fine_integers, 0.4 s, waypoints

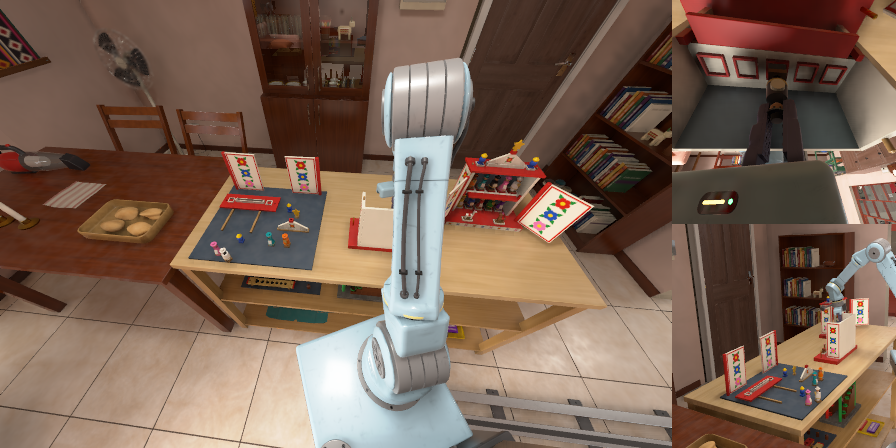R 438 -204 200, -16 2 -99, -11 -99 0, 13. Base. Head -19 49. Camera 13 159 710, 62 -21 -76, -32 -95 0
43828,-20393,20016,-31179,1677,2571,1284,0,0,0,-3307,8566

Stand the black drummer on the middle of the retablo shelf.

43859,-20366,18457,-31164,1813,2570,48,-6,-5,-1,-3304,8565
